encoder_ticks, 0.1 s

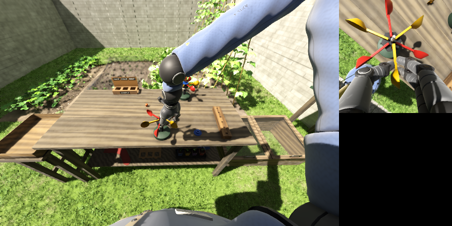R joints 124 20 -120 136 -60 -5 -107, 580 -26 1011, 29 4 -96, 59 -79 15, 1, tips 0 -12 176, 15 11 178, -15 12 178. Torso joints 688. Base. Camera 138 -8 1508, 72 -3 -70, -5 -100 0
3463,2271,688,3592,1365,1989,828,1,0,-12,176,15,11,178,-15,12,178,688,0,0,2048

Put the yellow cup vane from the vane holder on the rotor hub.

3461,2274,686,3591,1367,1986,816,0,0,-4,173,15,5,176,-15,4,175,688,0,0,2048
